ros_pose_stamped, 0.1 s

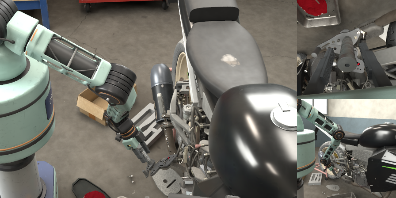R 509 43 347, 50 -28 -82, 44 90 -3, 45. Camera 298 -1186 1771, 12 74 -66, 99 -13 4
pose: {position: {x: 0.5094, y: 0.0434, z: 0.3473}, orientation: {x: 0.214, y: 0.930, z: -0.082, w: 0.289}}
gripper: {position: 0.0453}

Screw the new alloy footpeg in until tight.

pose: {position: {x: 0.5062, y: 0.0457, z: 0.3509}, orientation: {x: 0.211, y: 0.930, z: -0.082, w: 0.288}}
